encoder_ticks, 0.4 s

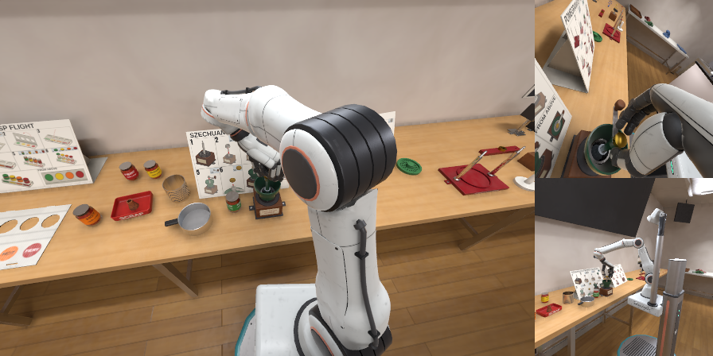R joints -31 19 94 -64 115 99, 522 144 1013, 0 0 -100, -20 -98 0, 35, tips 21 38 176, 34 95 178, 9 95 178, -14 57 94, -30 56 85. Torso joints 486. Base. Head -1 48. Camera 20 156 1550, 67 -1 -74, -2 -100 0
1699,2259,3121,1317,3352,3173,35,21,38,176,34,95,178,9,95,178,-14,57,94,-30,56,85,486,0,0,2048,2037,2595

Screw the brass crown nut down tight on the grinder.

1672,2063,3369,1330,2924,2982,36,21,38,176,34,95,178,9,95,178,-14,57,94,-30,56,85,486,0,0,2048,2037,2595
